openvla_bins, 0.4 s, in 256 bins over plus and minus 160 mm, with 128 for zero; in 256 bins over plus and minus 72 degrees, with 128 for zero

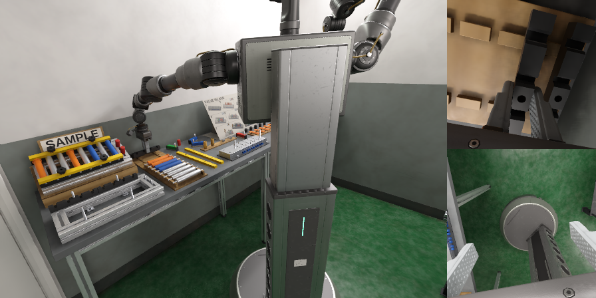R 502 -360 1066, 7 92 37, 81 17 -56, 110. L -458 7 1331, 7 92 37, -68 -23 69, 20. Base. Camera 525, -7 -92 -38

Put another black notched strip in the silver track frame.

128 128 128 128 128 128 255 154 85 76 128 128 128 34 128 128 128
